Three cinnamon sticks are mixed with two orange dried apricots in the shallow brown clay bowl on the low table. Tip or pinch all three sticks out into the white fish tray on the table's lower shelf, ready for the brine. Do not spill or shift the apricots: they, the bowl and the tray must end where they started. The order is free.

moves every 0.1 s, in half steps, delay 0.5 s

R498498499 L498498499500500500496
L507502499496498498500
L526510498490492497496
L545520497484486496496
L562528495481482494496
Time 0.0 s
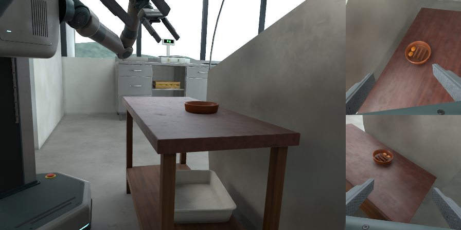C511 R485470423560557556573491432128e395497363 L496468561560575471440518422128e426473637

L573536487477476492496
L584544480473472490496
R496498498 L585550469473466490496e512502495
L584554459476462489496e531484494
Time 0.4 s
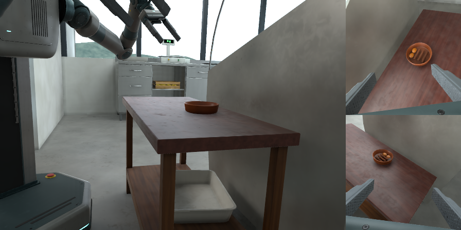C511 R485470423560557556573491432128e395497363 L499469561561573470442516420120e426474637

L573552446482458490496e560454494
L560544435487458491496e592414486
L543534433491460495496e613372480
L527520442495468497496e613346468
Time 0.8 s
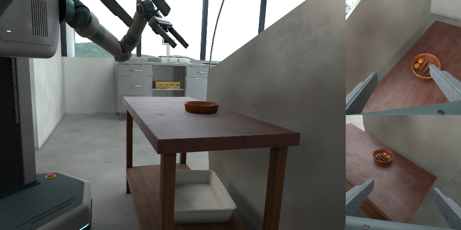C511 R485470423560557556573491432128e395497363 L515478558570565470457504410112e425478636

L516510454498472499496
L509506459500476500496
L505504457501474503496e608318411
L500504445501472503496e615338380
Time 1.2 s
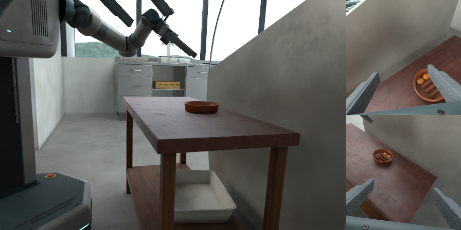C511 R485470423560557556573491432128e395497363 L527487548578560483481497402104e439465634

L496506436503470504496e619374355
L491508429504470502496e616402337
R497498501 L488508430504470497496e604410322
L484506437506472494496e586420321
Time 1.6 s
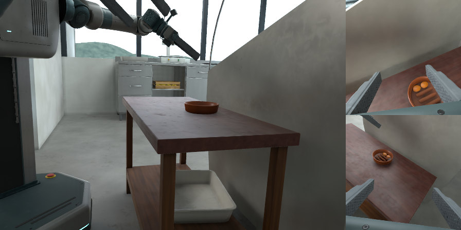C511 R485470423560557556573491432128e395497363 L530488541580560495496496400096e453442628

L485504448506476494496e562438340
L487502466503484495500e538468393
R497496501
L496500495
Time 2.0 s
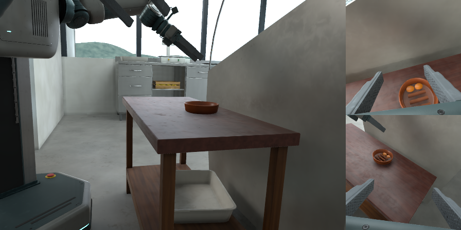C511 R485470422560557556573491432128e395497363 L529490530579561510514498401088e473418605

hold
hold
hold
hold
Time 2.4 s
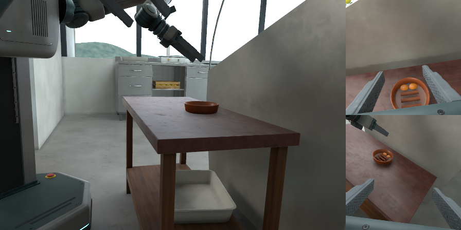C511 R485470422560557556573491432128e395497363 L527491521579557523528500404084e486406576

L497496501
L496494500
hold
hold
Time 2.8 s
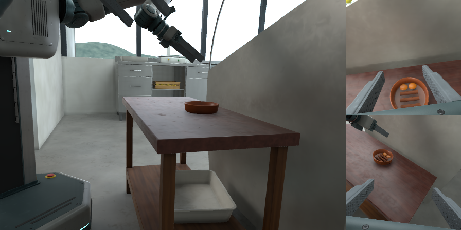C511 R485470423560557556573491432128e395497363 L527491521579557522528500404084e486406576

hold
hold
R498502499 L497502501
R498514499e500518500 L497514501e503516495
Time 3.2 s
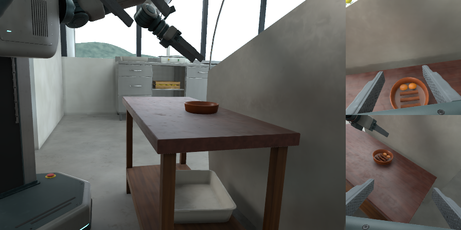C511 R485470423560557556573491432128e395497363 L527491521579557522528499404084e486406576

R496530498e500534500 L497530501e502532496
R498546499e500550500 L498546499e503548495
R498558499e496558500 L500556500e504556493
R497558501e495558502 L498558499e506558494
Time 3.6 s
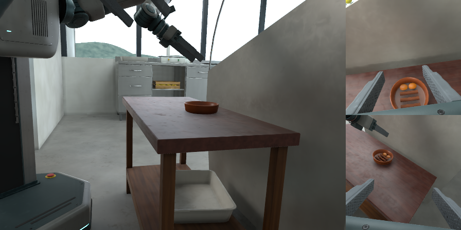C511 R485470423560557556573491432128e395497363 L527491521579557522528499404084e486406576

R497554501e496556503 L497554501e506556494
R497546501e499550502 L498544499e502550496
R497546501e500548500 L497544501e502548496
R498542499e501546498 L498542499e499546497
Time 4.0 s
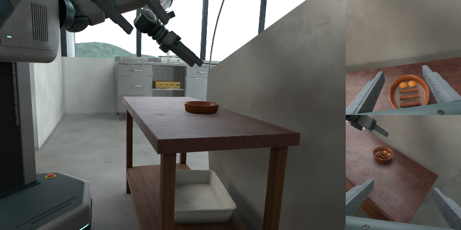C511 R485478422560557556573491432128e395504363 L527499521579557522528500404084e486413576

R498546499e500550500 L497546501e502550496
R498546499e500550500 L498546499e502550496
R497548501e499552502 L497546501e502550496
R497544501e500548500 L498544499e502548496
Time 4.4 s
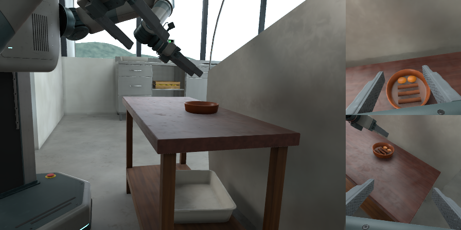C511 R485487423560557556573491432128e394513363 L527508521579557522528500404084e487422575

R497542501e502546501 L497542501e501546498
R498540499e503544499 L498538499e501546498
R498532499e507540499 L498530499e496540503
R498518499 L498518499e497528501
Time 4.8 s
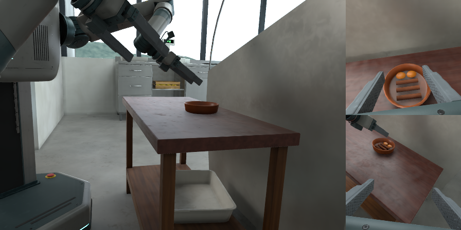C511 R485496423560557556573491432128e394522363 L527517521579557522528500404084e487430575

hold
hold
hold
hold
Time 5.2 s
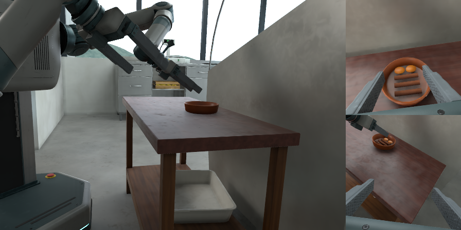C511 R485503423560557556573491432128e394528363 L527523521579557522528500404084e487436575

hold
L513506505
L527516508
L542528514502498501500
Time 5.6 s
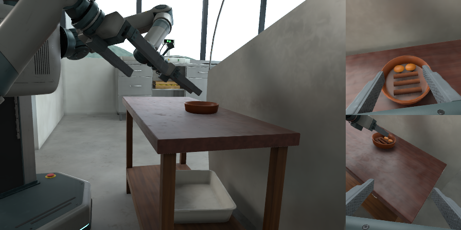C511 R485504423560557556573491432128e395531363 L527525521579557522528499404084e486439576

L548538512
L543542512
L535544510
L521542507e511518483
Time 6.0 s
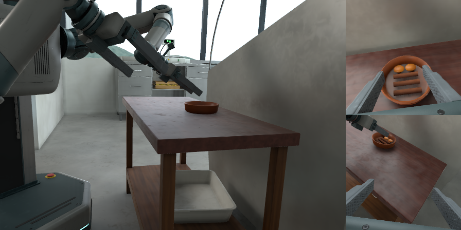C511 R485504423560557556573491432128e395531363 L529526522579557522528500404084e486440577

L511538504e511500467
L504528500
L500520500
hold
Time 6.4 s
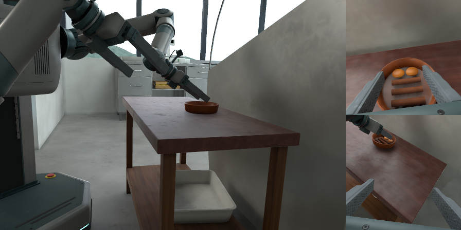C511 R485504423560557556573491432128e395531363 L537534524578558524529501404084e488445577

hold
hold
L498498499500500500496
hold
